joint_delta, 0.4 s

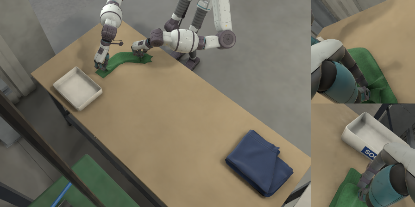R joints 80 13 -53 74 23 -74 42, 909 19 37, 0 -1 -100, 100 6 0, 0, tips 22 54 150, 29 70 154, 5 67 152. L joints 60 43 -41 109 62 -65 -12, 684 127 37, 4 -4 -100, -57 82 -5, 0, tips 23 -47 152, 25 -66 153, 9 -56 79. Torso joints 452. Base. Camera 1520 1111 1677, -34 -35 -88, -68 73 -2

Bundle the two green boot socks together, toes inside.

R501499500495500503499500t503517493i500484494m501496498 L499502501501500501499500t502475490i504524490m500500500 B500500500
